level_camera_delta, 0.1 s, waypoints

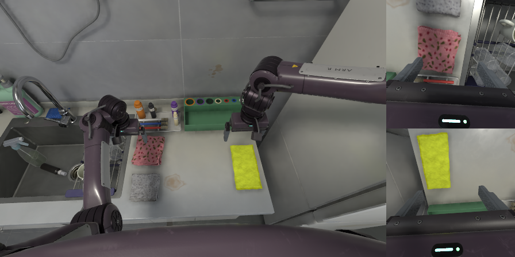R 181 583 356, 0 100 0, -100 0 -5, 110. L -258 660 386, 0 100 0, -100 0 -4, 110. Base. Camera 812, 0 83 56, 100 0 0

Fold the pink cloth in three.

R500500500500500500500 L499504499500506500494 B500500500
